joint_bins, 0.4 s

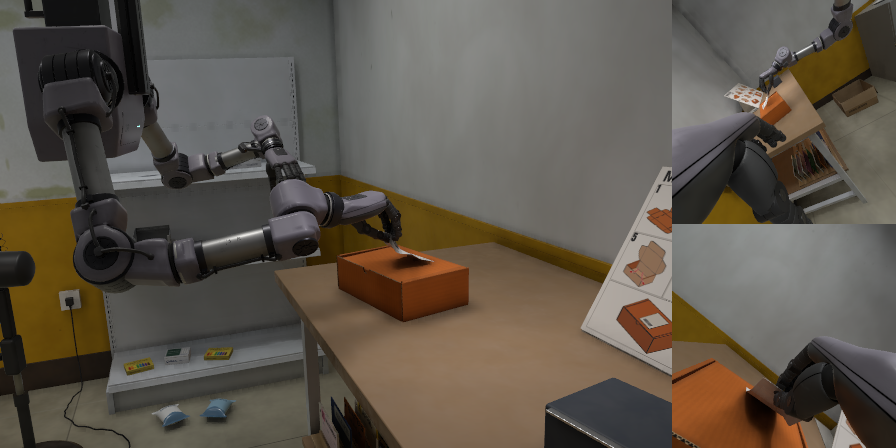R joints 6 30 93 -111 30 140, 592 -271 137, 59 21 -78, 73 27 63, 0, tips 15 41 124, 21 51 124, 5 52 125, -11 46 120, -28 49 110. L joints 8 45 104 -92 83 122, 411 255 154, 6 -17 -98, -30 94 -17, 96, tips 15 12 123, 26 -104 125, 5 -106 125, -16 -106 122, -40 -102 103. Torso joints 482. Base. Camera 346 -1309 387, 14 97 -21, 99 -15 -5

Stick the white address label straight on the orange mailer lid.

122 128 124 131 129 121 0 128 127 129 128 129 128 128 128 128 128 128 128 128 128 128 128 128 128 128 128 128 255 128 128 128 128 128 128 128 128 128 128 128 128 128 128 128 128 128 128 128
